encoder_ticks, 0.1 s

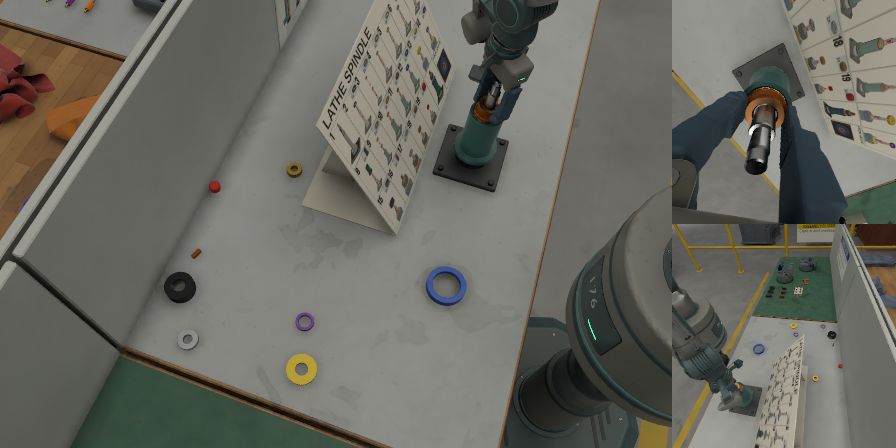R joints 57 42 113 -1 20 96, 313 -429 190, 3 -6 -100, 48 -88 7, 45. Torso joints 344. Base. Camera 591 341 1116, 0 -46 -89, -100 -2 1
2692,2528,3338,2039,2278,3135,45,344,0,0,2048

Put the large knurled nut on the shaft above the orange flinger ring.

2695,2529,3338,1970,2288,3500,36,344,0,0,2048
